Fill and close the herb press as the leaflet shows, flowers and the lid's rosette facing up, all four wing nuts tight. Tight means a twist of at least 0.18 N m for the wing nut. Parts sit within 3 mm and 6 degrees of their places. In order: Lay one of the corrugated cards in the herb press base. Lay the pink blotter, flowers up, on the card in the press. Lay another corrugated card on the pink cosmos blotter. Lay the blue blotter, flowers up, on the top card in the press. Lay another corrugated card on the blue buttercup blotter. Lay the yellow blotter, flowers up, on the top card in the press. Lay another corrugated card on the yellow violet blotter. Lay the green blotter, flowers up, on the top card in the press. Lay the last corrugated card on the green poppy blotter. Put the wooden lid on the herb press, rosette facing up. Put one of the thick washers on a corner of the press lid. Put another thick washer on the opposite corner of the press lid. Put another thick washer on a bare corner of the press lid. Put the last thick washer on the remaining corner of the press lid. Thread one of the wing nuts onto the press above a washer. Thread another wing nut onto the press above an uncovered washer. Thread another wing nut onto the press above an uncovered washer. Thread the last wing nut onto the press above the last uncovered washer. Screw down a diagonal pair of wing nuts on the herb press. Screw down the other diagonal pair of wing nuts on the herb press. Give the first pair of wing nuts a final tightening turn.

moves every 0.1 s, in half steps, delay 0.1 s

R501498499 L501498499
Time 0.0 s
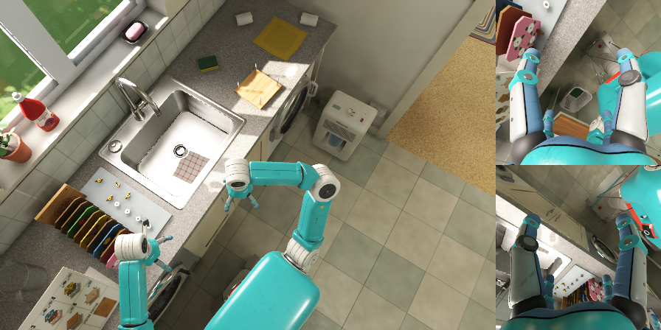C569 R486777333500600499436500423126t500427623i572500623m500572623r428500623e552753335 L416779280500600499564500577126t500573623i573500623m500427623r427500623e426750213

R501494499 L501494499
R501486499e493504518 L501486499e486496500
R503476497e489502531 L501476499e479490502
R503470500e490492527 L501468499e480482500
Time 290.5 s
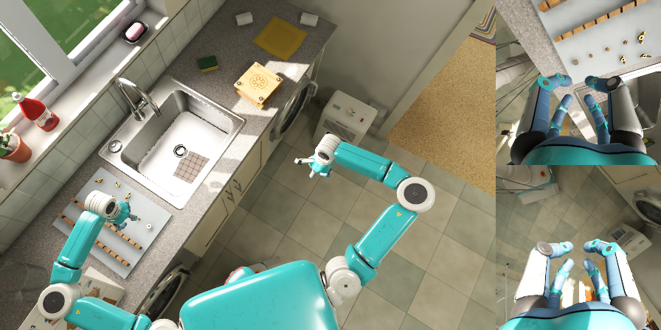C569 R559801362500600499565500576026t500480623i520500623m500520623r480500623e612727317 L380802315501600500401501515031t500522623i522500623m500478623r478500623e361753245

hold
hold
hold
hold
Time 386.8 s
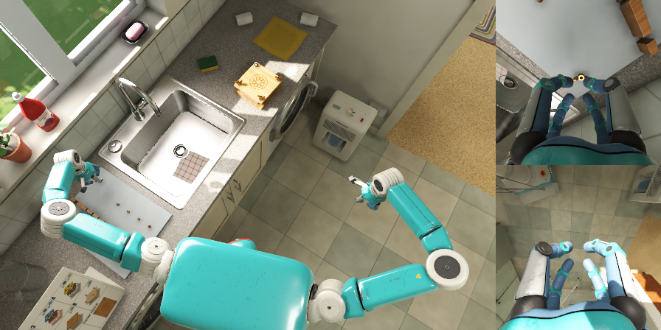C569 R602801334500600500595500531026t500480623i520500623m500520623r480500623e624728268 L324837364501600500456500410025t500519623i519500623m500481623r481500623e347750303

L493504496500492502500
L499498498
L502498499500500500500
L502498499
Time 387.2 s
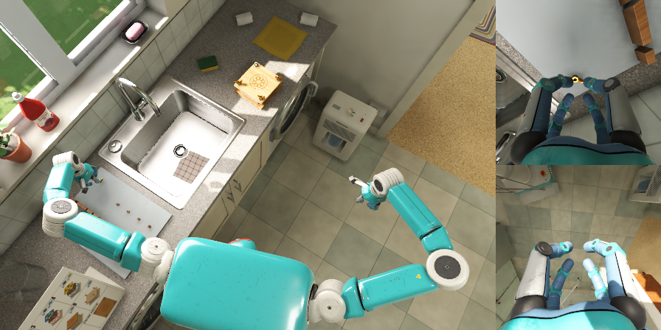C569 R602801334500600500595500531026t500480623i520500623m500520623r480500623e624728268 L322839364500600500463500407025t500519623i519500623m500481623r481500623e348751305

hold
hold
L501512506500504500500
L501528515500508500500
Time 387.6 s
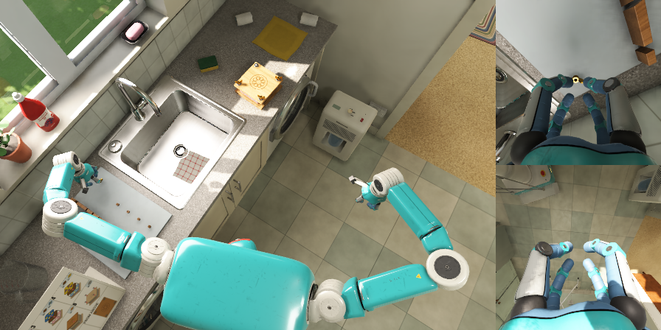C569 R602801334500600500595500531026t500480623i520500623m500520623r480500623e624728268 L322839364500600500463500407025t500519623i519500623m500481623r481500623e348751305

L502544517500508500500
L501550513500506500500
L501546506
L500532502
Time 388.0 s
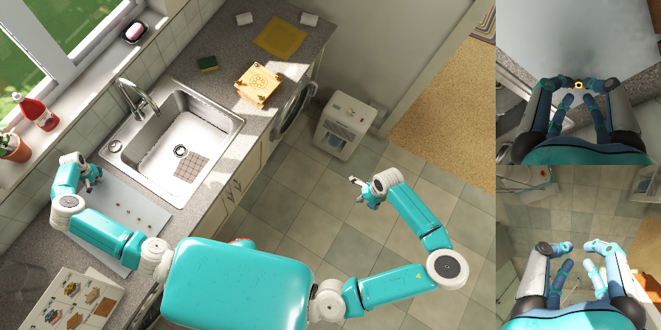C569 R602801334500600500595500531026t500480623i520500623m500520623r480500623e624728268 L323849367500600500458500409025t500519623i519500623m500481623r481500623e349757310

L500516498
L500504498
hold
hold
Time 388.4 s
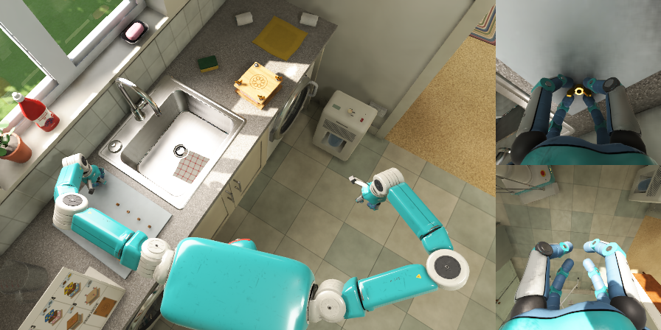C569 R602801334500600500595500531026t500480623i520500623m500520623r480500623e624728268 L323852367500600500458500409024t500519623i519500623m500481623r481500623e350760312

Lt500495500i495500500m500505500r505500500
hold
Lt500494500i495500500r505500500
Lt500494499i495500500m500505500r506500500
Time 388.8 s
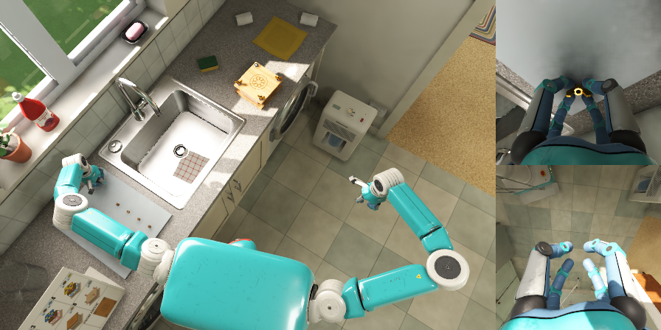C569 R602801334500600500595500531026t500480623i520500623m500520623r480500623e624728268 L323852367500600500458500409020t500517624i517500623m500484623r483500623e350760312

Lt500493499i495500500m500505500r506500500
Lt500494499i495500500m500505500r506500500
Lt500499499i498500499m500501499r502500499
Lt500494496i490500494m500510494r510500494
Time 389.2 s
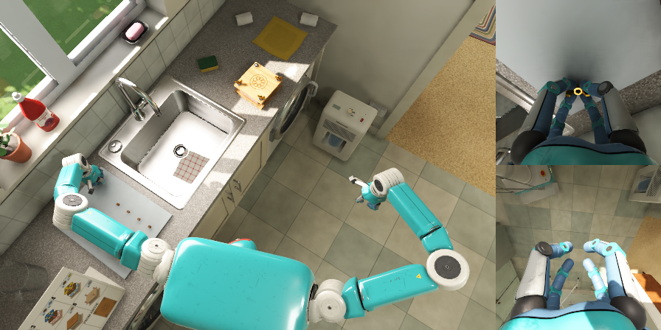C569 R602801334500600500595500531026t500480623i520500623m500520623r480500623e624728268 L323852367500600500458500409012t500512624i513500624m500487624r488500624e350760312

Lt500488493i482500489m500518489r518500489
Lt500484490i477500485m500523485r524500484
Li479500486m500522486r522500485
Lt500485491i479500487r522500486
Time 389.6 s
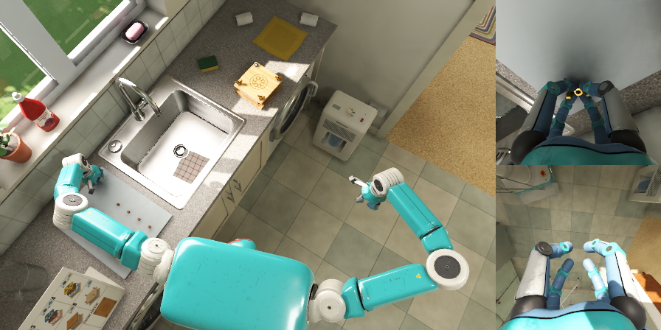C569 R602801334500600500595500531026t500480623i520500623m500520623r480500623e624728268 L323852367500600500458500409009t500511623i511500622m500489622r489500623e350760312

hold
hold
L498476500
L502450500500502500500
L520420503500508500500
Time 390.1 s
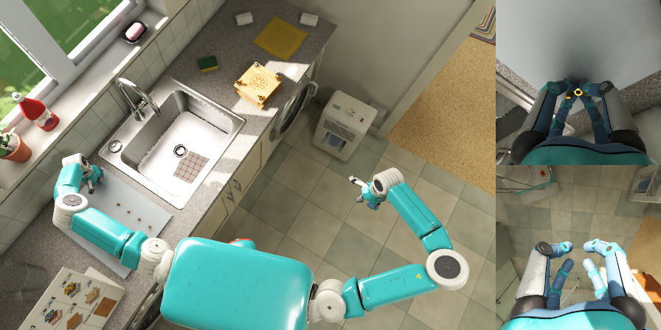C569 R602801334500600500595500531026t500480623i520500623m500520623r480500623e624728268 L323852367500600500458500409009t500511622i511500622m500489622r489500623e349759311

L542400506500518500500
L563394513502528500500
L576398517500534500500
L585400515500536500500
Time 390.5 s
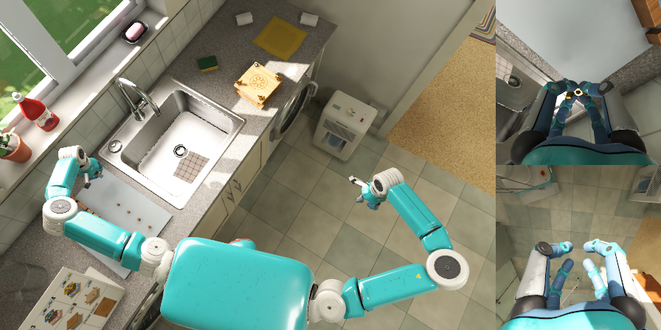C569 R602801334500600500595500531026t500480623i520500623m500520623r480500623e624728268 L331832369500600500447500415009t500511622i511500622m500489622r489500623e348749305

L586404511500536500500
L590404504500538500500
L590408493500538500500
L593414484498538500500
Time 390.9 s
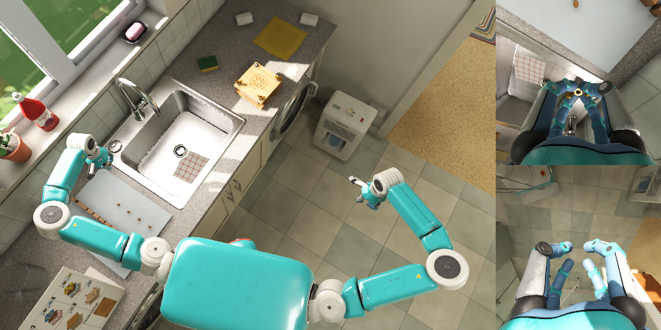C569 R602801334500600500595500531026t500480623i520500623m500520623r480500623e624728268 L350811372500600501425500433009t500511622i511500622m500489622r489500623e348742300

L595418474498538500500
L599422465500536498500
L601426459500536498500
L600428455500536500500
